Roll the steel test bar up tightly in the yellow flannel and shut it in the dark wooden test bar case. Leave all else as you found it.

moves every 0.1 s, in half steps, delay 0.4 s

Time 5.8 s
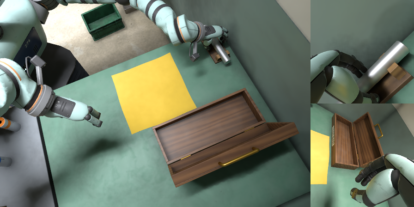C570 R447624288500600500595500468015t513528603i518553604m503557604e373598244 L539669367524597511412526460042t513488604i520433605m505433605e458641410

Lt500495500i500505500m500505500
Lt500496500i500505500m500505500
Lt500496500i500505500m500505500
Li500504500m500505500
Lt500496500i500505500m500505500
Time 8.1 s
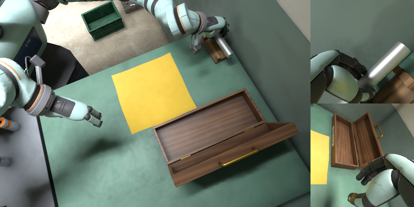C570 R447623288500600500595500468026t512520604i518558605m503559605e373598244 L539657367524597510412526460018t513477604i520446605m505446605e458635408

hold
hold
L493492502
hold
hold
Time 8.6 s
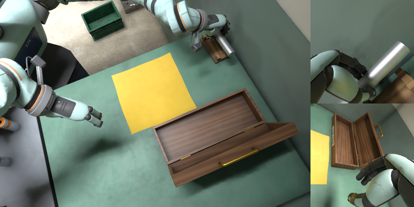C570 R447624288500600500595500468026t512520604i518558605m503559605e373598244 L539656367524597511412526460018t513477604i520446605m505446605e458634408

R495498503 L490492499500504500500
R494500506500504500500 L483492494501510503500
R493504510500506500500 L473494491501518503500
R491506514500508500500 L466494489501526504500
R489510520500512500500 L461492485503532505500
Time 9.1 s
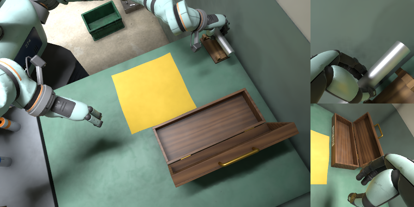C570 R447624288500600500595500468026t512520604i518558605m503559605e373598244 L539656367524597510412526461018t513477604i520446605m505446605e458635409

R486514525499514497500 L457492482502534507500
R485518527499516497500 L457492482502534507500
R484520529500518500500 L456494481502536507500
R483522532500520500500 L456494480502536507500
R483520532500520500500 L457494482502534507500
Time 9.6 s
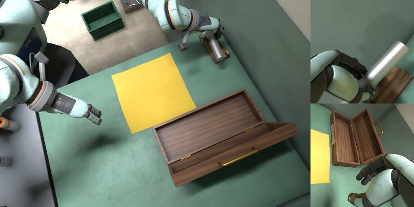C570 R446626291500600500592500462026t512520604i518558605m503559605e375597245 L532656364522597508405524479018t513477604i520446605m505446605e458636416

R483520532500520500500 L457494482502534507500e496500518
R483520532500518500500 L458492480502536507500e497500516
R483520532500518500500 L458492480502536507500e498504512
R484522531500520500500 L458494480502536507500e499506510
R484522531500520500500 L458492480503534505500
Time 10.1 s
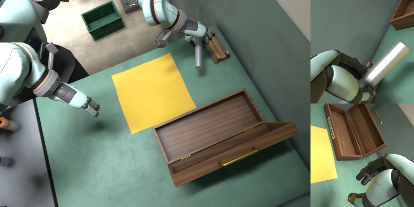C570 R442632299501600500584499447026t512520604i518558605m503559605e380595250 L521657359518598503402518512018t513477604i520446605m505446605e457638425

R481520532500520500500 L458492480503534505500
R481520532500520500500 L458492480502536507500
R484520531500518500500 L457492482502536507500
R484522531500518500500 L458492480502534507500
R484522531500520500500 L458494480502534507500
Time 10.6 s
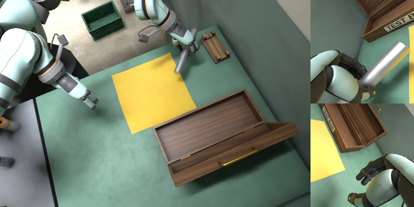C570 R439639308500600499573499432026t512520604i518558605m503559605e387593257 L511657353513599500411512544018t513477604i520446605m505446605e456638429

R484520531500520500500 L459494478502536507500
R484520531500520500500 L458494480502536507500
R484522531501518498500 L458496480503536505500
R484520531501518498500 L460498481503534505500
R484518529500518500500 L459502478502532507500
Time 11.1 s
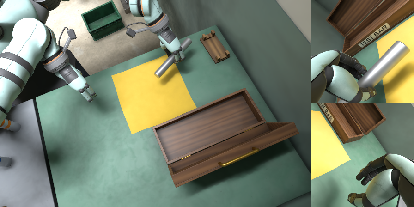C570 R435646316501600499559499419026t512520604i518558605m503559605e395592267 L500657347507600499430506571018t513477604i520446605m505446605e456639430

R486516525500516500500 L453508476503528505500
R488512519500512500500 L445522474501518503500
R489508513500508500500 L440532470
R491504510500506500500 L453526476
R494502504500504500500e502498507 L471514486
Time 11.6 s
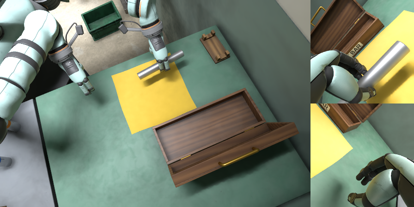C570 R431652325501600499544498410026t512520604i518558605m503559605e403593277 L489658342501600499457501590018t513477604i520446605m505446605e457642428

R497500503e499496502 L485504495
hold
hold
hold
L496492499
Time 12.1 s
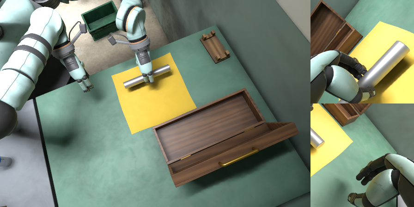C570 R430655328501600498536498407026t512520604i518558605m503559605e405594282 L477666336500600500464500593018t513477604i520446605m505446606e457646426

R496496499 L496492499
hold
R496496499
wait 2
L499500502500502500500
L501510503
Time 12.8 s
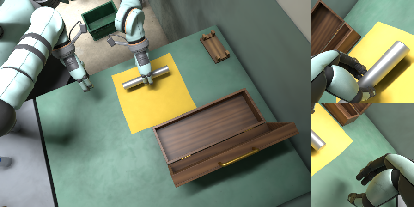C570 R430655329501600498536498407026t512520604i518558605m503559605e405594282 L476667336500600500464500593018t513477604i520446605m505446605e456646426

L502514501500504500500
L498512499
L496508501
R496496499 L496502501t501476491
hold
hold
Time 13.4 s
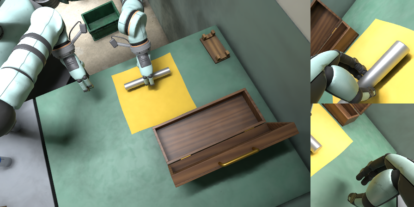C570 R430655329501600498536498407026t512520604i518558605m503559605e405594282 L477671336500600500466500594018t513477604i520446605m505446606e456648427

hold
hold
hold
L499494497
hold
hold
